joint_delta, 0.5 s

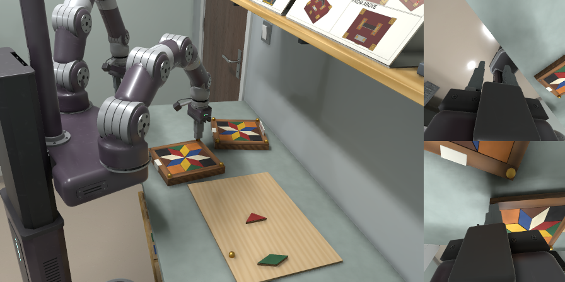R joints -32 52 24 57 0 46 37, 491 79 55, 1 0 -100, -9 -100 0, 0. L joints 35 19 12 122 1 27 -18, 322 370 160, 2 0 -100, 30 -95 1, 42. Torso joints 773. Base. Camera -314 -972 756, 56 67 -48, 79 -61 6

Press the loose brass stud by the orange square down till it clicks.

R500480502514502508499500 L500497499502500502500500 T499 B500500500
